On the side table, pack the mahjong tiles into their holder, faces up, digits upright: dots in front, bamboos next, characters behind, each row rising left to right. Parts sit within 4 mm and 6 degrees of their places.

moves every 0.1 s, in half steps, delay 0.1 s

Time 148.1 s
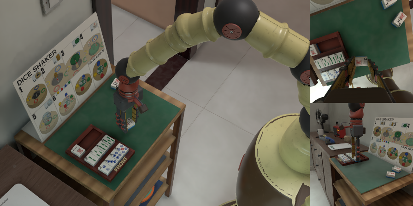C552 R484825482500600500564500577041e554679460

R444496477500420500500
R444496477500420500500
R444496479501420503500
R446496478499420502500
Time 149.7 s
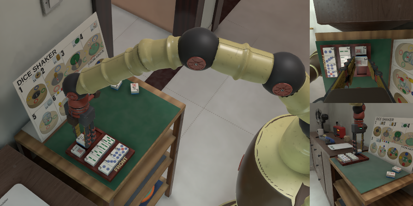C552 R448827468500600500416500555041e535698453

hold
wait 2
R504500502
R504504502
R504508500
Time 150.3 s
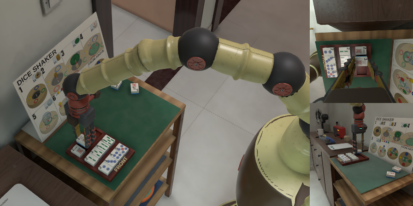C552 R449828468500600500416501555041e535699453

R503508499
R503508499
R502506501
R502506501
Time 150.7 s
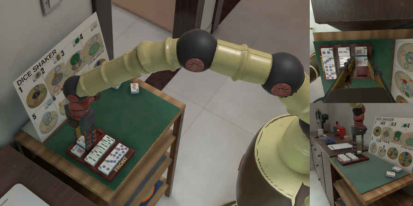C552 R449831468501600500416501555041e534700453

R501506498
R501508498
R503506499
R502504501
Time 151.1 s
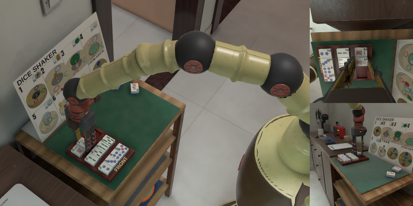C552 R448833468500600500416501555041e533702453

R502502501
hold
hold
hold
